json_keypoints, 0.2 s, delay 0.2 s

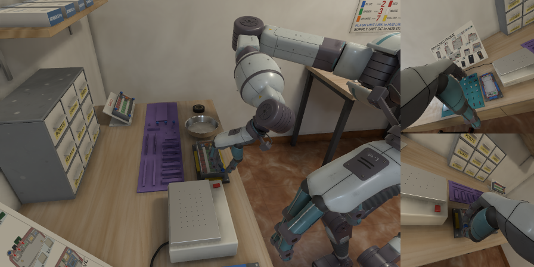R 649 -213 59, 5 -5 -100, 76 -65 6, 14, tips 21 42 153, 34 78 154, 9 75 154. L 665 189 270, 0 0 -100, -100 0 0, 119, tips 22 14 152, 30 -130 154, 6 -130 154. Base. Camera 925 360 621, -26 -79 -56, -95 31 0
{"right": {"points": [643.6, -207.4, 179.2, 636.1, -201.7, 58.4, 662.0, -224.0, 60.5], "thumb": [21.4, 41.6, 153.4], "index": [33.8, 78.1, 154.0], "middle": [9.4, 74.5, 154.0]}, "left": {"points": [665.5, 188.9, 390.5, 595.9, 188.8, 270.5, 734.9, 188.9, 270.4], "thumb": [21.5, 13.6, 151.9], "index": [29.9, -129.6, 153.6], "middle": [5.8, -130.1, 154.5]}, "base": [0.0, 0.0, 0.000]}

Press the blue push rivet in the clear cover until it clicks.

{"right": {"points": [657.5, -221.4, 202.6, 651.1, -217.0, 81.7, 676.0, -238.5, 84.1], "thumb": [21.6, 41.0, 152.7], "index": [33.8, 74.3, 154.3], "middle": [9.4, 74.5, 154.9]}, "left": {"points": [665.5, 188.8, 390.6, 595.9, 188.7, 270.7, 734.9, 188.7, 270.6]}}
